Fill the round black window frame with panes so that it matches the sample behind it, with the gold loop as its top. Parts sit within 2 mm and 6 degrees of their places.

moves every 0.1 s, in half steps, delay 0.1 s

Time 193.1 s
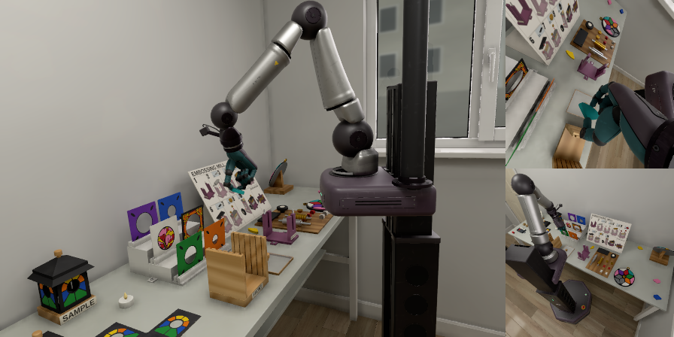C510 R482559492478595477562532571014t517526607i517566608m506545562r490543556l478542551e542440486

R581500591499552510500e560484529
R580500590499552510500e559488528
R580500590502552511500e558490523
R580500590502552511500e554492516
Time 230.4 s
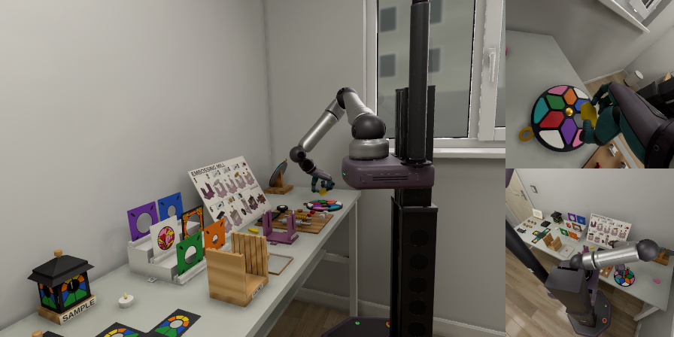C510 R578601622505599510599494510019t517523607i517570608m506545563r490543555l478542551e609491628

R513554487488448488500
R509556492488452491500
R506554494489458493500
R502540496491470496500e486530508
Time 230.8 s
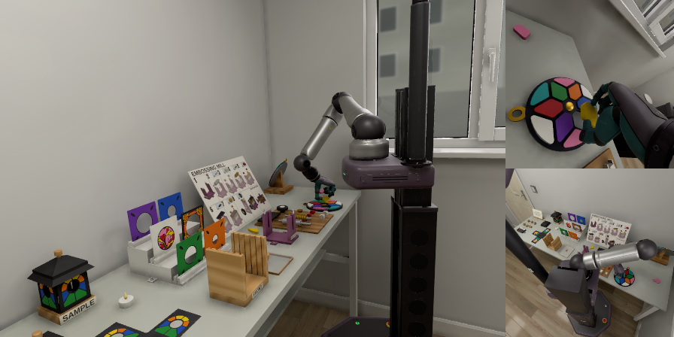C510 R580610620508599506593490537019t517523607i517570608m506545563r490543555l478542551e604496630

hold
hold
hold
hold
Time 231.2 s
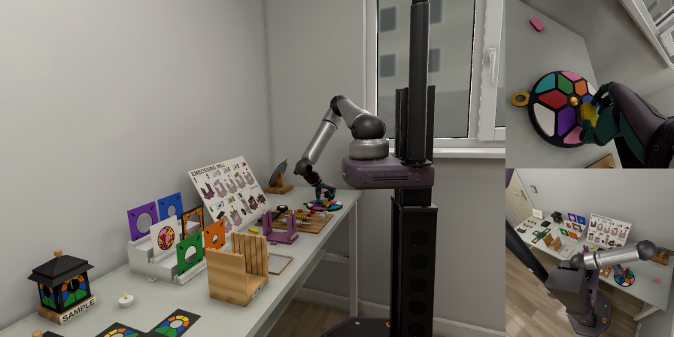C510 R580614620509600503588490546019t517523607i517570608m506545563r490543555l478542551e602500631

hold
hold
hold
R502500499
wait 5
R498498501505500504500
R499498503507500508500
R499504503
R501512502505500504500
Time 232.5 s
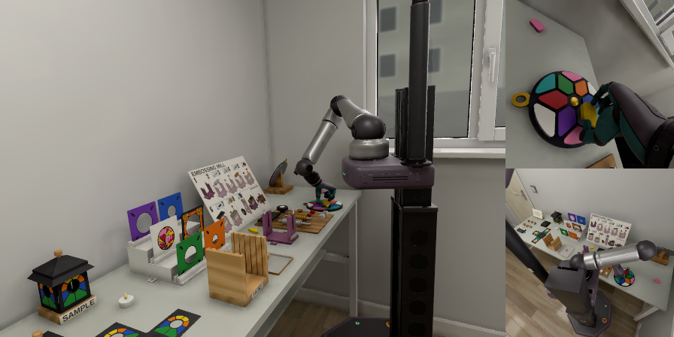C510 R580614620508600505588491546019t517523607i517570608m506545563r490543555l478542551e603500631

R500516500
R499518498
R499512494
R501508490
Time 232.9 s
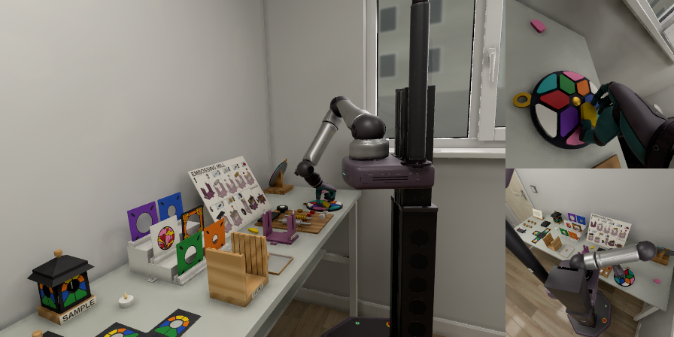C510 R580616620506600507589492546019t517523607i517570608m506545563r490543555l478542551e602501631

R500504488498500501500
R502504487496500500500
R502504492487498506500
R502504496480498510500
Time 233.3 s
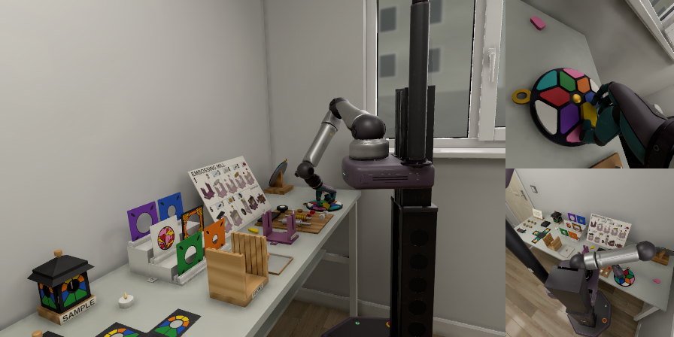C510 R579617619506600506589492546019t517523607i517570608m506545563r490543555l478542551e602502632

R502502499483500506500
R499498498492500498500e510502501
R498498497499500494500
Rt499504498i501495498
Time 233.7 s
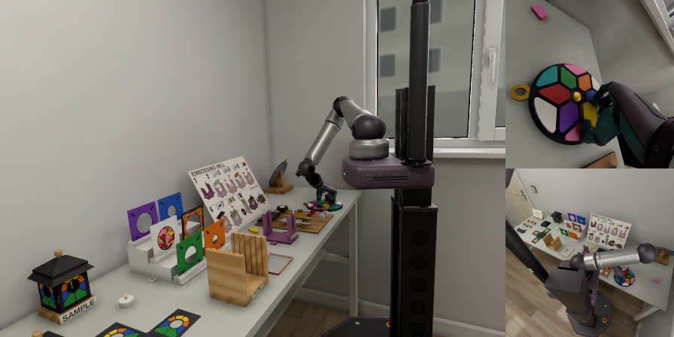C510 R580618619503600498589499546019t517523607i517570608m506545563r490543555l478542551e606501631

Rt500501499i501498499
Rt500499500i500501500
Rt500496500i499503500
Rt499494501i499505500
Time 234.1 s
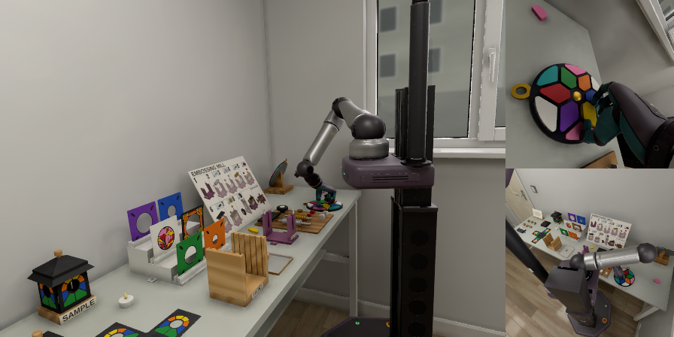C510 R579617618505600498588496547020t517523606i517570608m506545563r490543555l478542551e605502632

Rt499495500i499506500m500499505r500498504l501498504
Rm500498507r500499503l500499503
Rm500499507r500498507l501498505
Rm500500506r500499504
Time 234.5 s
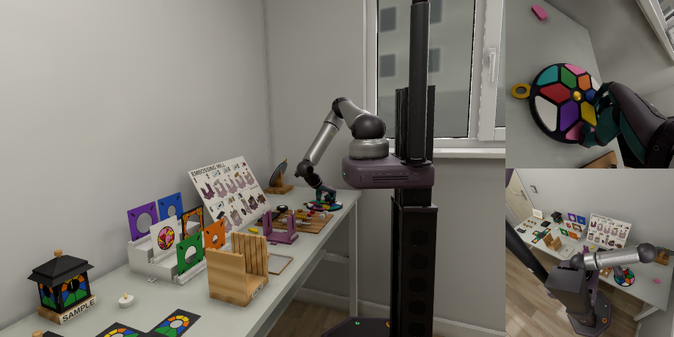C510 R579617618505600498588496547028t516517607i516576608m506543567r490541558l478540553e605502632

Rl500500502
Rr500500502l500500502
Rm500500501r500500502l501499502
Rm500500501r500500502l501499503
Rr500500502
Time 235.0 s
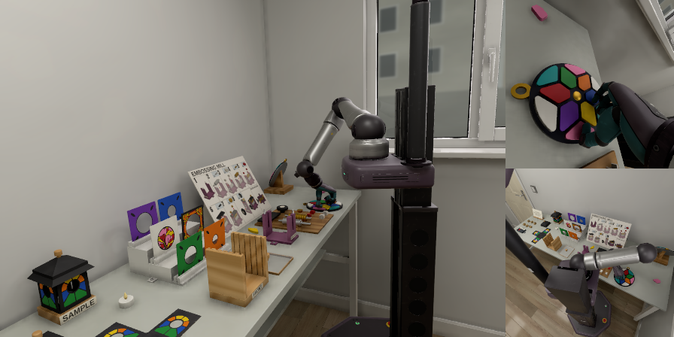C510 R579617618505600498588496547028t516517607i516577608m506543574r490540564l479539558e605502632

Rr500500502
R500496500
R500482500
R502464499
R501440497502510503500
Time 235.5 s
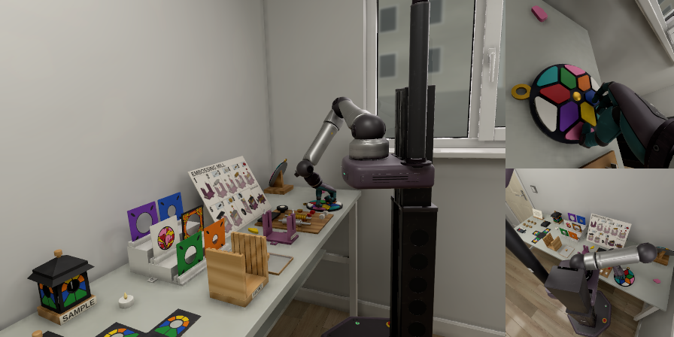C510 R579616619505600498588496547028t516517607i516577608m506543574r490540566l479539560e605502632

R502422496502522508500t499496504i499505506
R501410495504532511500t500492512i499514516e555428471
R501406495506540513500t500486517i500514516
R500406493507542515500t500489512i500509509
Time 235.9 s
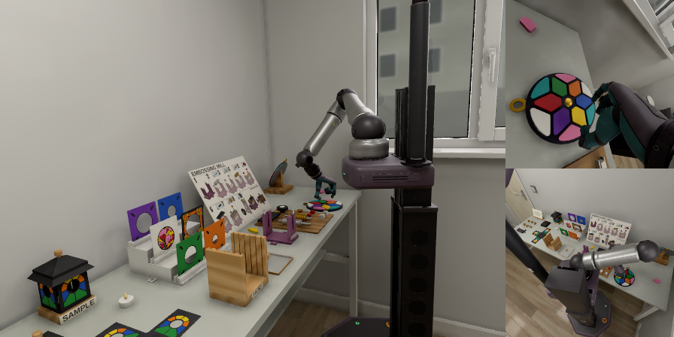C510 R579605618501600499593499537040t516511615i515588621m506543574r490540566l479539560e609493629

R499406491507544515500t501494505
R496408486508544516500e552430455
R492412479509544515500t501498501e543438455
R481434460508544514500t499498500
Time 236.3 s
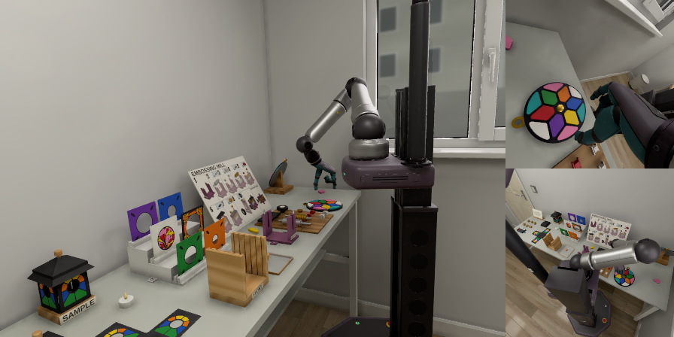C510 R579591617494600504599506514051t517502624i515593626m506543574r490540566l479539560e618481623

R469460441510544513500
R458482427510544513500
R452494421512544512500
R456502424511542510500e452508513
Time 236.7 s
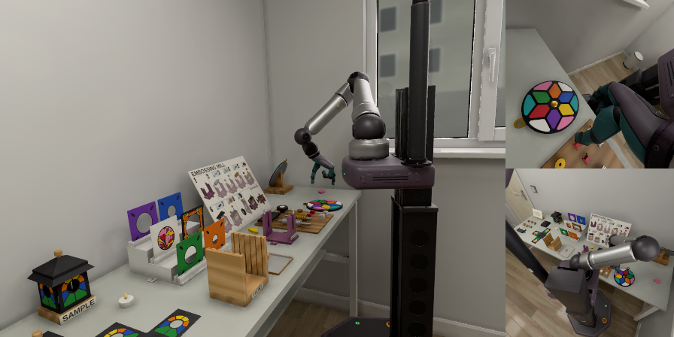C510 R574584609488599512599513492053t516500624i515593626m506543574r490540566l479539560e619476619

R462506434510538508500e454512513
R475506454506528506500
hold
hold
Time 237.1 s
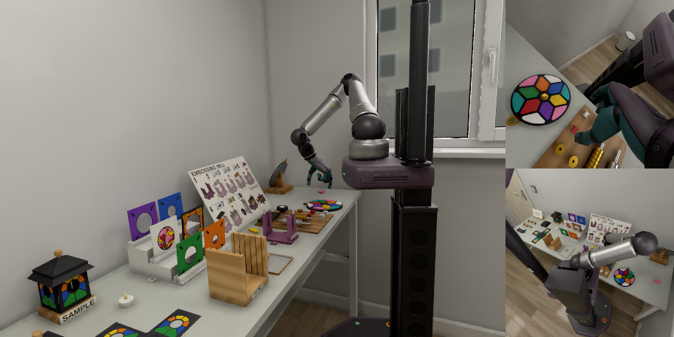C510 R568585600487597519595517474053t516500624i515593626m506543574r490540566l479539560e612477621

R500500496
hold
hold
hold
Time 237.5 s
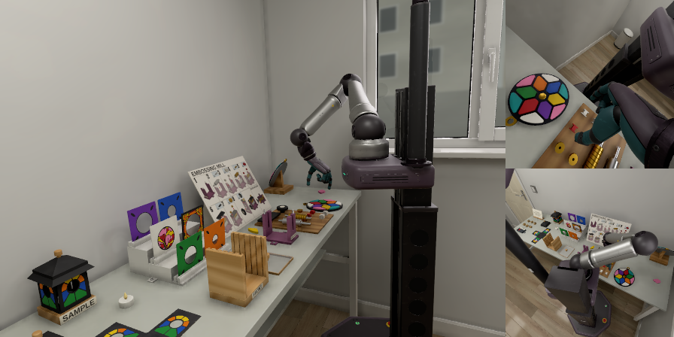C510 R568585600487597519594518472053t516500624i515593626m506543574r490540566l479539560e611477621

hold
hold
hold
hold
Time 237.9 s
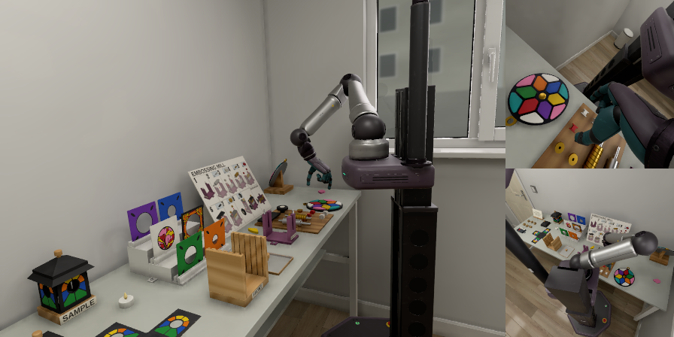C510 R568585599487597519594518472053t516500624i515593626m506543574r490540566l479539560e611477621

done
